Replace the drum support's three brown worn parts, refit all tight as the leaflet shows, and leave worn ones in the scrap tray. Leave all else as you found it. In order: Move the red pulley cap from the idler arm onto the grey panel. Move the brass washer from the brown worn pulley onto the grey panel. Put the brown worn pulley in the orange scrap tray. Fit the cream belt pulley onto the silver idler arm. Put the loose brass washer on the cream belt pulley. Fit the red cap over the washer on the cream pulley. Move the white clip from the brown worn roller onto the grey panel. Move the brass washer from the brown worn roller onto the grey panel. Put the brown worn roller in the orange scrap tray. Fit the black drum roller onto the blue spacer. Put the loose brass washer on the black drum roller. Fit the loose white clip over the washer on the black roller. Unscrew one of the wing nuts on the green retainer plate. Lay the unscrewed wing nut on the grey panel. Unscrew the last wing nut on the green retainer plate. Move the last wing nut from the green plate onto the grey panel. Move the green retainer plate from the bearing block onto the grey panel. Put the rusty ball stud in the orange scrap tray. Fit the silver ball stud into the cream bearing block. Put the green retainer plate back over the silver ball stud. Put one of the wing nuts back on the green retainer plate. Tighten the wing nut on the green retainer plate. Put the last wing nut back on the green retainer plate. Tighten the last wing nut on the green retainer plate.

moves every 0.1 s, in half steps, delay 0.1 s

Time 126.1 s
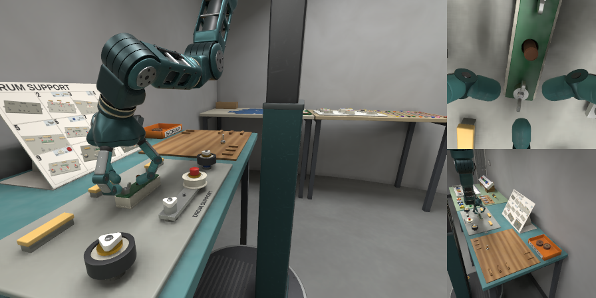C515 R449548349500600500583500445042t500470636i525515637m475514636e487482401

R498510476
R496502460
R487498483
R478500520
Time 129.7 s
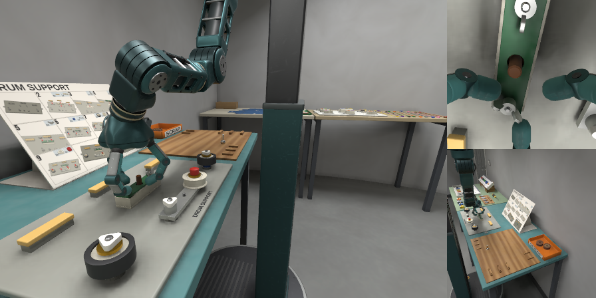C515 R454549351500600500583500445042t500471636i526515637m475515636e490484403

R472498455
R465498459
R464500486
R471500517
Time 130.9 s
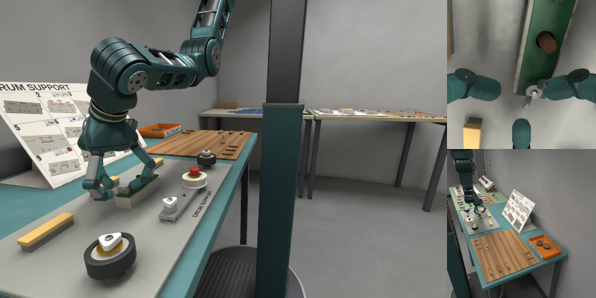C515 R446548348500600500583500445043t500471636i526515637m475515636e485481399

R507500535
R534500514i498499499
R553500499i499500500
R553500489
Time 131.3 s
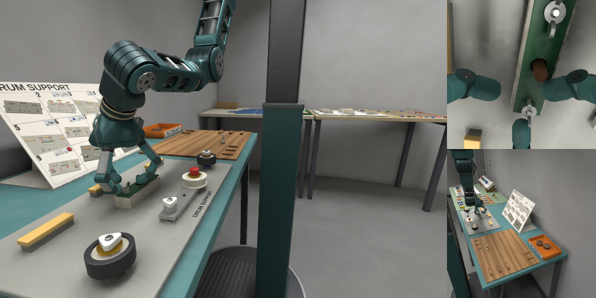C515 R450548353500600500583500445042t500471636i525514636m474515636e489484405

R527500475i501500501
R495500462
R472498455
R466498461
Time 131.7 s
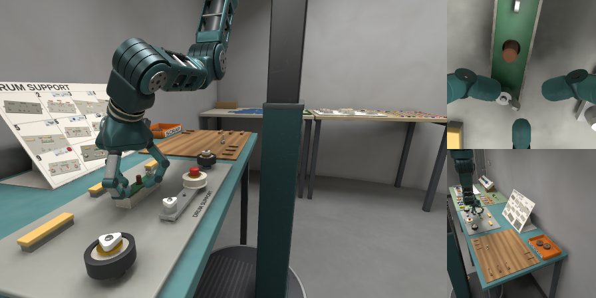C515 R452548347500600501583500445042t500470637i525515637m475515636e488481398

R464498488
R470500522
R477500547
R484498551
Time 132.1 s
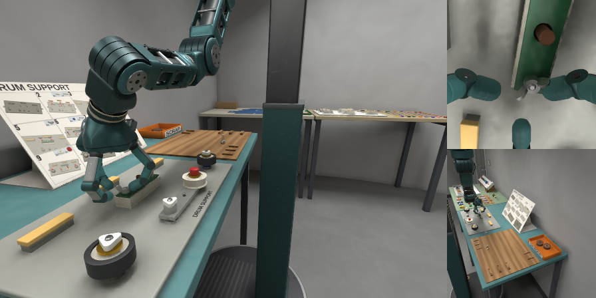C515 R446548348500600500583500445042t500471637i526515637m475515636e485481399

R507500537
R533500515i499499499
R551502498
R553502489
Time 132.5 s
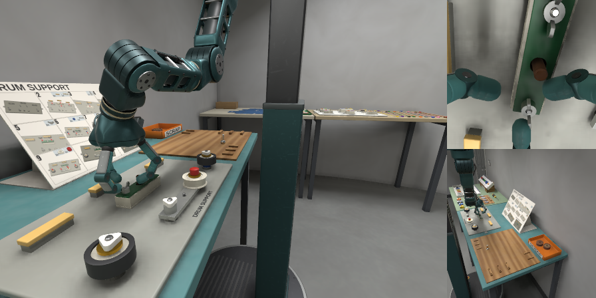C515 R450548353500600500583500445042t500471636i525515636m474515636e489484404

R529500476
R495498464
R472498455
R465498459
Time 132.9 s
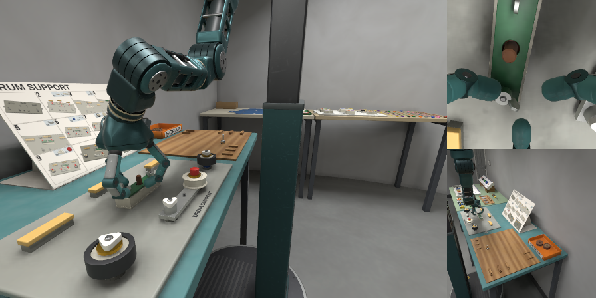C515 R452548347500600501583500445042t500470637i525515636m475515636e488481398

R464498486
R468500522
R475502548
R484498551
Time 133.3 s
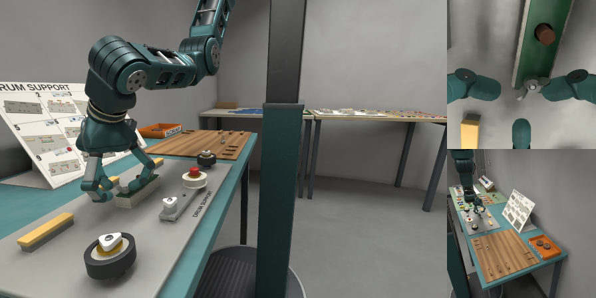C515 R446548348500600500583500445042t500471637i526515636m475515636e485481399

R508498539
R534500514
R553502497
R553502489
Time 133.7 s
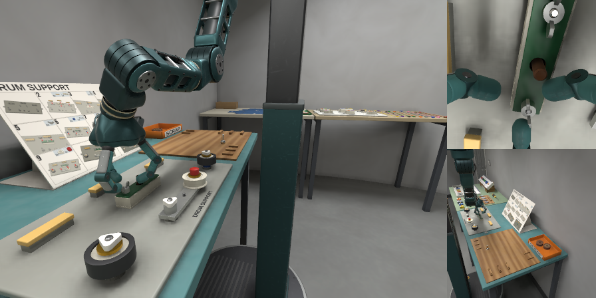C515 R450548353500600500583500445042t500471637i525515636m475515636e489484404

R527500477
R495498464
R472498455
R465500459
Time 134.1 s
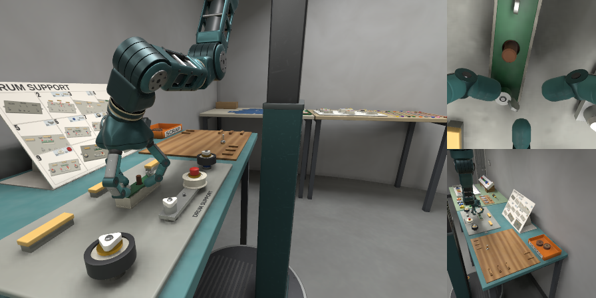C515 R452548347500600501583500445042t500470637i525515636m475515636e488481398

R464500486
R468500522
R477500547
R484498551
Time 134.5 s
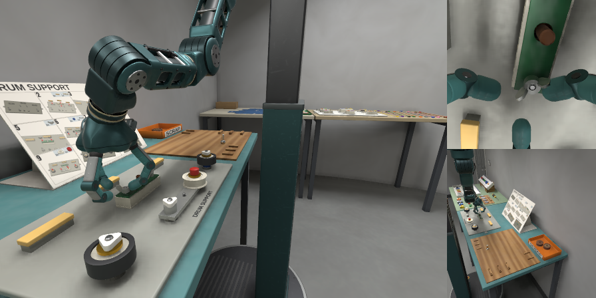C515 R446548350500600500583500445042t500471637i526515636m475515636e485481399

R507498537
R533500515
R553500497
R553502489
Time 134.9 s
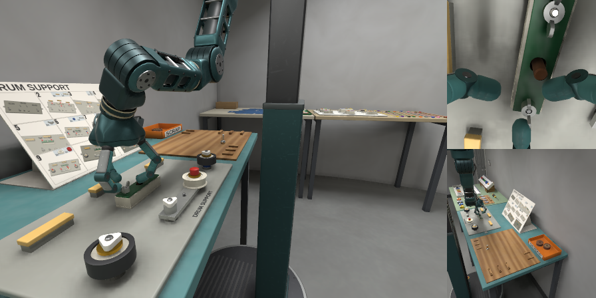C515 R452548352500600500583500445042t500471637i525515636m474515636e489484405

R527500477
R495500464
R472498455
R465498459
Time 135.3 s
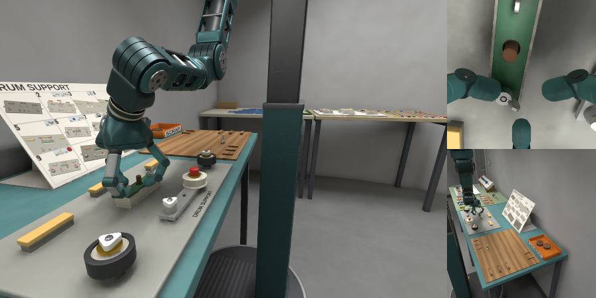C515 R452548347500600501583500445042t500470637i525515636m475515636e488481398

R464498486
R471500517
R485500529
hold
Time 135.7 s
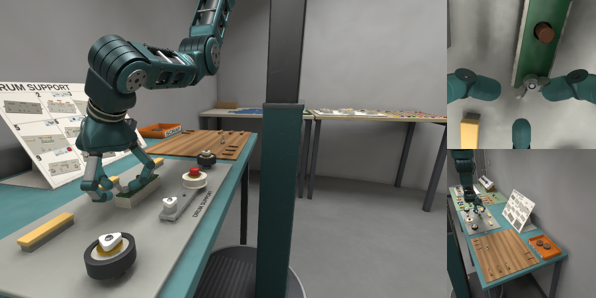C515 R446548347500600500583500445042t500471637i525515636m475515636e485480398

hold
hold
hold
hold
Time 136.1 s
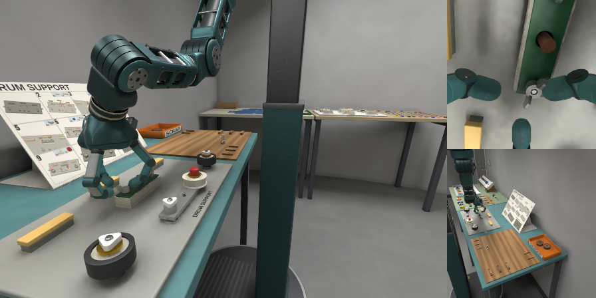C515 R446548347500600500583500445042t500471637i526515636m475515636e485480398

R491502523
R487500538
R507500535
R534500514
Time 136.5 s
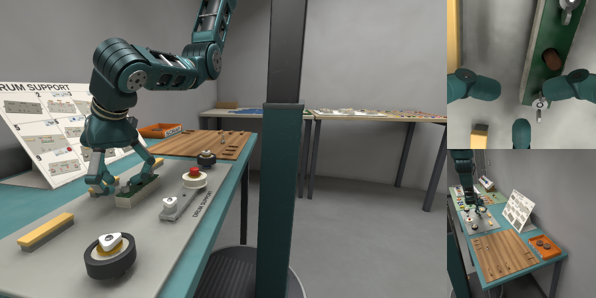C515 R447548353500600500583500445042t500471636i525515636m475515636e486483403

R553500499
R553500489
R527500475
R495500462
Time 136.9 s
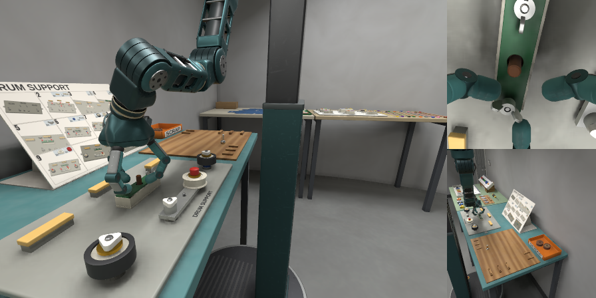C515 R454548351500600500583500445042t500471636i525515636m474515636e490484403

R472498455
R466500461
R464500488
R470500522
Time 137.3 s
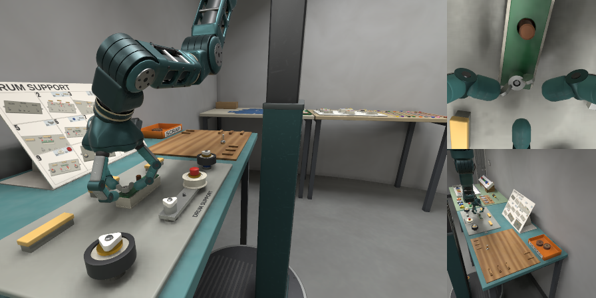C515 R447548345500600500583500445042t500471637i525515636m475515636e486478396

R477500547
R484498551
R507500537
R531500515
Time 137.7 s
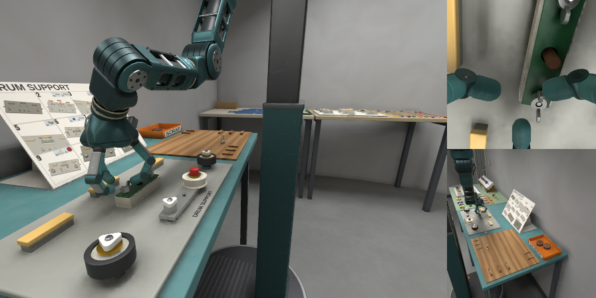C515 R446547353500600500583500445042t500471637i525515636m475515636e486483403

R529500501
R514500497
hold
hold
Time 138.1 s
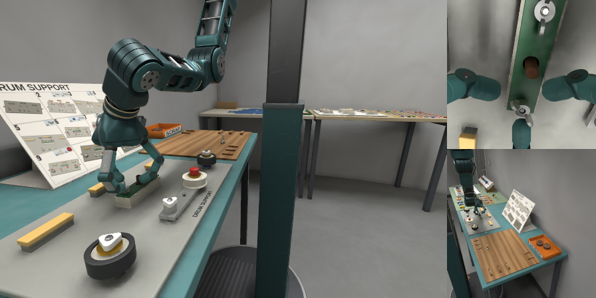C515 R450548353500600500583500445042t500471637i525515636m475515636e488484404

R499506488500490498500
R498510476500478500500
R499508478500482500500
R500506490
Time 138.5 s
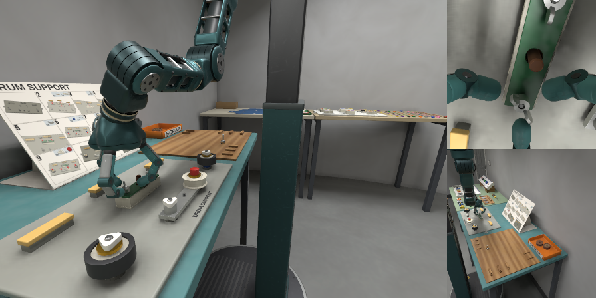C515 R449549349500600500589500454042t500471637i525515636m475515636e488483402

hold
hold
hold
hold
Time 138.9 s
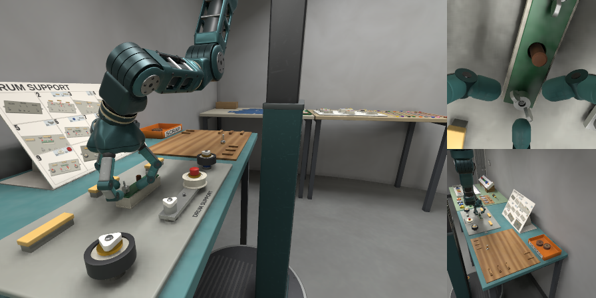C515 R449549349500600500589500454042t500471637i525515636m475515636e488483402

Rt500503500i498499500m502499500
Rt500505500i496498500m504498500
Ri496498500m504498500
Rt500504500i496498500m504498500
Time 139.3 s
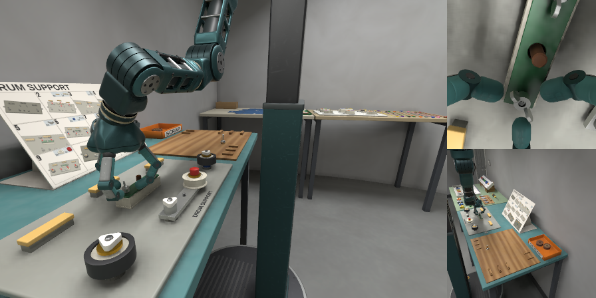C515 R449549349500600500589500453034t500475636i522513636m478513636e488483402

Rt500503500i496498500m504498500
Rt500503500i496498500m504498500
Rt500503500i496498500m504498500
Rt500503500i496498500m504498500
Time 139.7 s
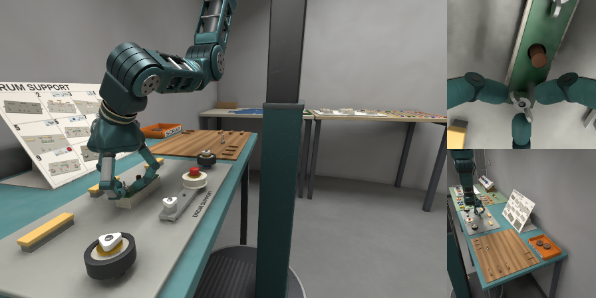C515 R449549349500600500589500453025t500479637i518510636m482510636e488483402

Rt500504500i496498500m504498500
Rt500504500i496498500m504498500
Rt500504500i496498500m504498500
Rt500504500i496498500m504498500
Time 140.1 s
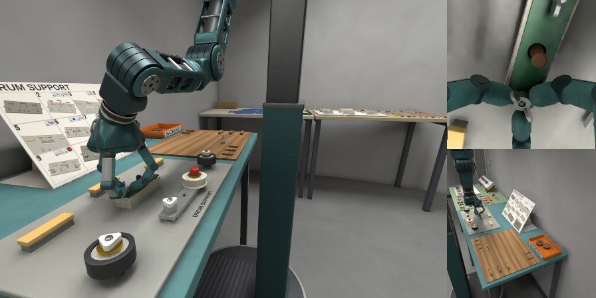C515 R449549349500600500589500453016t500483637i514508636m486508636e488483402

Rt500504500i499500500m501500500
Rt500505500m499500500
Rt500505499i500500499
Rt500501498i497499498m502499498
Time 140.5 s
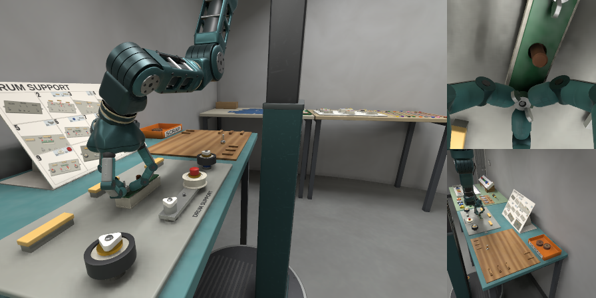C515 R449549349500600500588500453014t500487638i514508637m486508637e488483402

Rt500503497i493496496m507496496
Rt500505495i490494494m510494494
Rt500505496i492496495m507496496
R502496501t500505497m505497497
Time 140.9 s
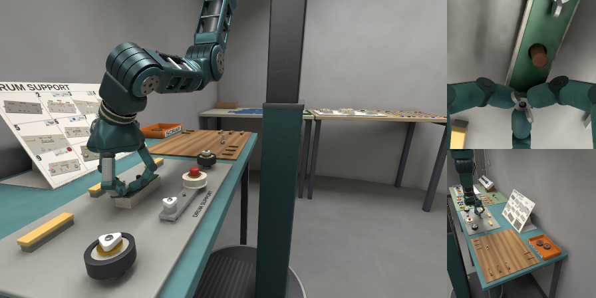C515 R449549349500600500588500453010t500487636i513507636m489506635e488483402

R500492502
R500482502
R502474500t500504497
R503468497500498500500
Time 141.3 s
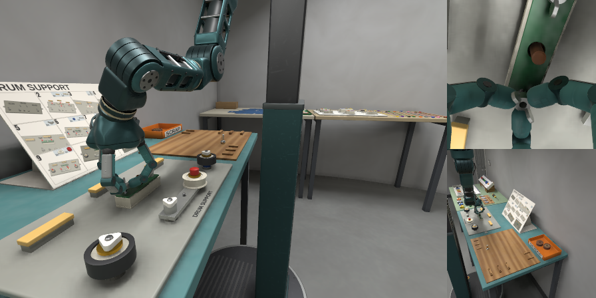C515 R449546349500600500588500453010t500487636i513507636m489506635e488483403

R508466490500494500500
R523474469500486500500
R539490449500478500500
R543526448500478500500
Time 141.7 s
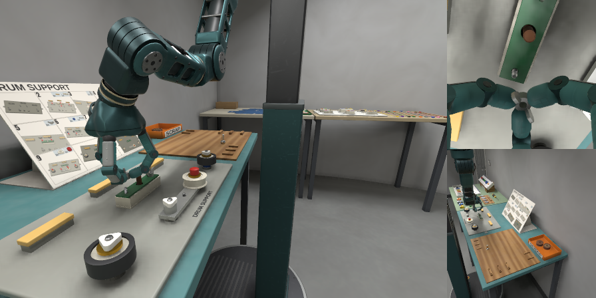C515 R454541344500600500592500462010t500487636i513507636m489506635e490482400

R535554458500482500500
R519568477500490500500i492495495
R506560490t500505497i491495494m506497497
R500544500t500506496i490494493m507497496
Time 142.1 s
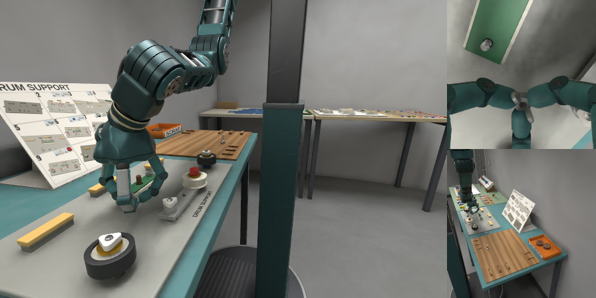C515 R459553338500600501595500470010t500487636i513507636m489506635e491478394

R500526502m507496495
R500512502t500505497i491495494m506497496
Rt500504498i493495495m505498497
Rm505498498
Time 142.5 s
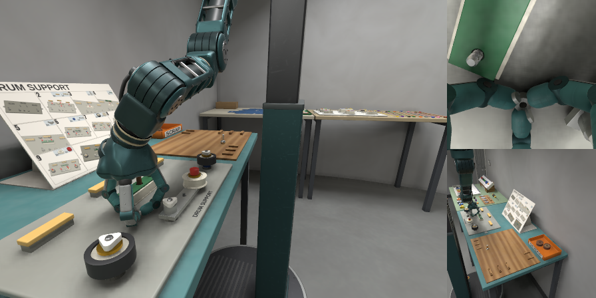C515 R459557338500600500595500470010t500487636i513507636m489506635e491478393

Rm505498498
Rt500503498i494496496m504499498
R498502500t500501499i498499499m502499499
Rt500499500i501500500m500500499
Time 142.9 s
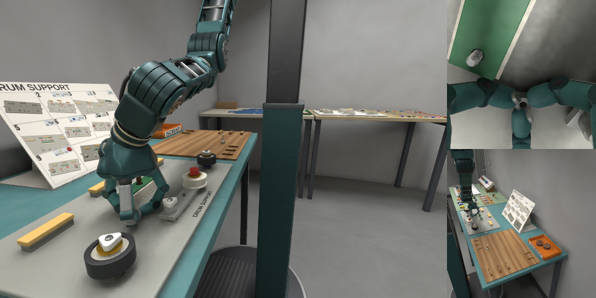C515 R459557338500600500595500469011t500487636i513508637m489506636e491478393

Rt500499500m499501500
Rt500498500i501501500m498501500
Rt500497500i502501500m498501500
R500496500t500493499i505503499m495503499
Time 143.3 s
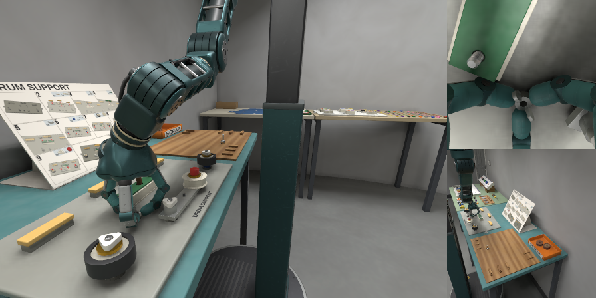C515 R458557338500600500595500469015t500484636i515509637m487507636e491478393

R500484500t500489500i509505499m490506500
R500466500t500488501i509505500m489506501
R500442502500498500500t500492500
R500428510500494500500t500496500
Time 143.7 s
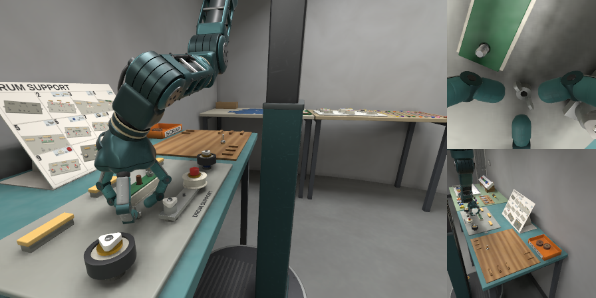C515 R458550338500600500595500470038t500472637i524514637m477513637e491479396

R496440534500482500500m498501500
R492464560502472500500
R492484576502464500500
R492492576500462500500
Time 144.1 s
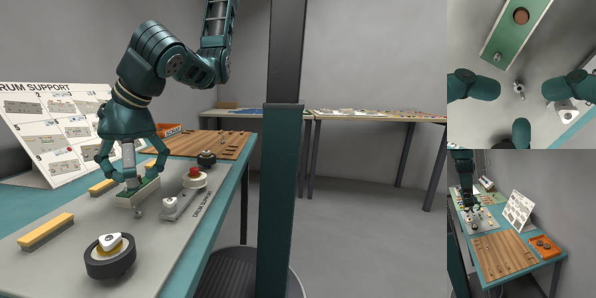C515 R457541348500600500599500487042t500470636i525514637m475514637e493487409

R492498574500462500500
R491500572500464500500
R493500570500464500500
R494500565500466500500
